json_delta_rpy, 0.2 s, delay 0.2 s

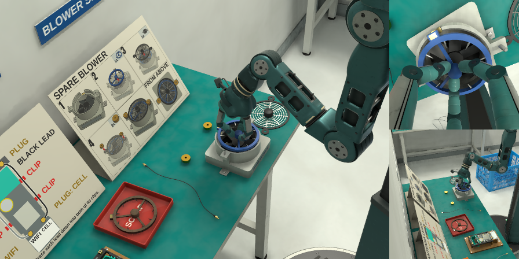R 374 112 88, 0 0 -100, -55 -83 0, 16, tips 0 -15 152, 14 8 152, -15 9 152. Camera -400 712 1076, 61 -36 -70, -57 -82 -7

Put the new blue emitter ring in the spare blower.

{"arm": {"position": {"x": -0.2, "y": -0.4, "z": -1.1}, "grip": 0.01}}
